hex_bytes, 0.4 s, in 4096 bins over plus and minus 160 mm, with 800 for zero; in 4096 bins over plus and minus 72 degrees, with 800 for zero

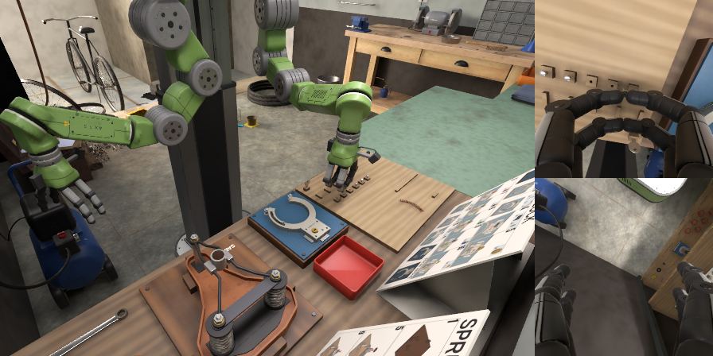R -502 520 584, 0 100 0, 96 0 -28, 126, tips 18 -74 147, 18 74 147, -18 74 147, -18 -74 147. L 210 511 682, 1 100 0, -58 1 -81, 2, tips 19 9 131, 18 -9 131, -18 -6 129, -18 6 129. Base. Camera 1365, 1 58 82, 100 -1 0

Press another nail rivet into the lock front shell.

7FB8028028008008000008008008008008008008008008008008008007F2C4B7598017FF8C9FF8800800800800800800800800800800800800800800800
